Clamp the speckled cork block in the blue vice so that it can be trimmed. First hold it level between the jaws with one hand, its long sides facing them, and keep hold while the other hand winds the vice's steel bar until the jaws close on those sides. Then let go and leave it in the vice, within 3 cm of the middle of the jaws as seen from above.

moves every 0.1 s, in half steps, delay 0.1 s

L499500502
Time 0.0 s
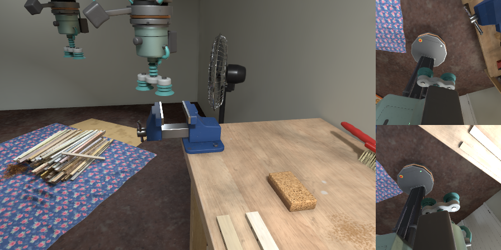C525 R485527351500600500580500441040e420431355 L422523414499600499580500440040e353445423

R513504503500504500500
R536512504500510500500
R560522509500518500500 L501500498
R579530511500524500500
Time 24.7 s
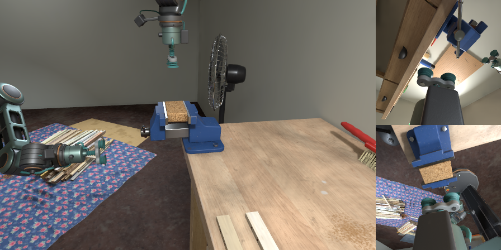C525 R489530425502600501515501401040e438448368 L439590399599500514496404528040e343565441

hold
hold
hold
hold
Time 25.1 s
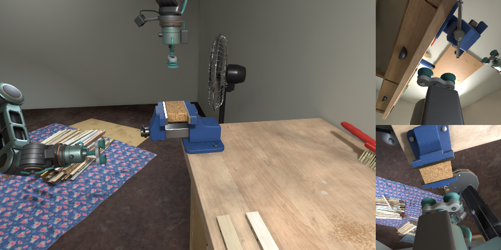C525 R489530425502600501515501401040e438448368 L439590399599500514496404528040e343565441

done
